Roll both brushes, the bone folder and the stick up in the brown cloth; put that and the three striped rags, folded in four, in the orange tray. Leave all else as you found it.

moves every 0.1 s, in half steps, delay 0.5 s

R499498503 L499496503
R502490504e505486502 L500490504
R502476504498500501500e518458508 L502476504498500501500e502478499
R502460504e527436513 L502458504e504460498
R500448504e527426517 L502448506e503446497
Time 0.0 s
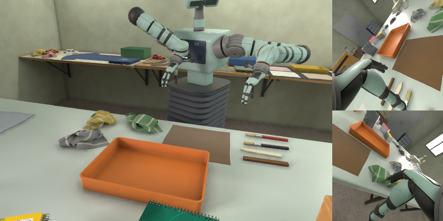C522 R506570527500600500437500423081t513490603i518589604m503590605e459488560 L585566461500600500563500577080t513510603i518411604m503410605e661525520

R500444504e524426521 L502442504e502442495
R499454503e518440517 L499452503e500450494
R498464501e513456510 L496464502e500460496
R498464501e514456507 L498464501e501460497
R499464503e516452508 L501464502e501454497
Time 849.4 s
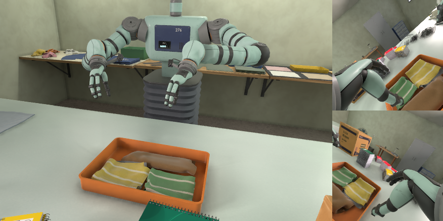C522 R444556433529592472483477404070t512498604i518581605m503580605e404545529 L505556417480596483531523592070t512502604i518420605m503419605e590522472

R484514576515500505500 L550514559514500492500
R484514571515500505500 L547514556512500493500
R485512564515500505500 L543512552511500495500
R489510557512500504500 L538510545511500495500
R492508544510500503500 L531508533508500494500
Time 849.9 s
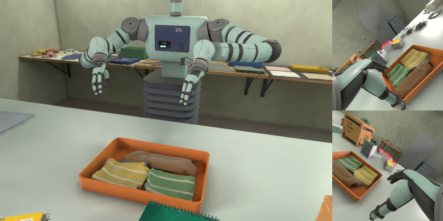C522 R440559453524595483482487403081t512491604i518587605m503588605e396546541 L518559433485599491531513594080t512509604i518413605m503412606e604519477

R493506531507500501500 L523506523
R496502517 L510500513504500498500
hold
L501498502
L501498502
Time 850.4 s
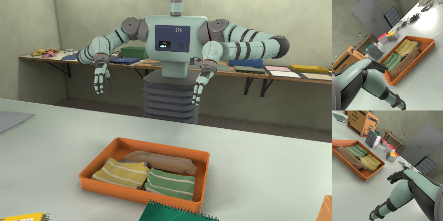C522 R436563471520598493482497402081t512491604i518587605m503588605e389542553 L530563447490600501532502595080t512509604i518414605m503412605e615515484

hold
hold
hold
hold
hold
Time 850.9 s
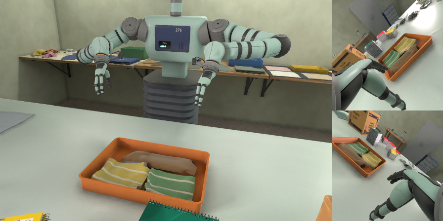C522 R435564474520598496482499402081t512491604i518587605m503588605e387541556 L532564449491600503532500595080t512509604i518414605m503412605e617514486

hold
hold
hold
hold
hold
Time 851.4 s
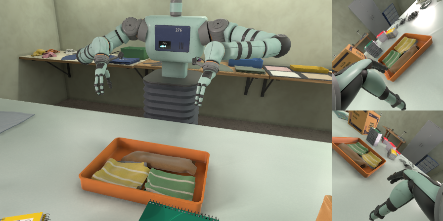C522 R435564474520598496482499402081t512491604i518587605m503588605e387541556 L532564449491600503532500595080t512509604i518414605m503412605e617514486

hold
hold
hold
hold
hold
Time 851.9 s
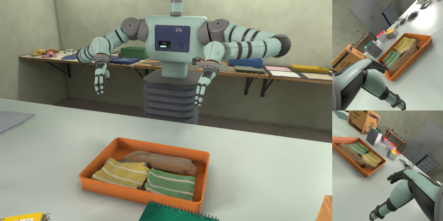C522 R435564474520598496482499402081t512491604i518587605m503588605e387541556 L532564449491600503532500595080t512509604i518414605m503412605e617514486

done
